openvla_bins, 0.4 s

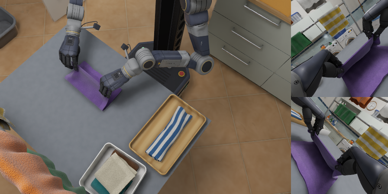R -323 -138 1144, -10 75 65, -10 64 -76, 0, tips 17 40 125, 22 52 126, 2 47 125, -13 47 121, -28 48 109. L -182 -31 1099, -42 52 74, 77 -23 60, 0, tips 16 -40 125, 21 -53 126, 2 -48 126, -13 -47 122, -28 -49 109. Base. Camera 1099, 0 -37 -93

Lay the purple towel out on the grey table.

140 120 143 107 114 134 0 128 128 128 128 128 128 128 128 128 128 128 128 128 128 128 139 119 143 108 114 133 0 128 128 128 128 128 128 128 128 128 128 128 128 128 128 128 128 128 128
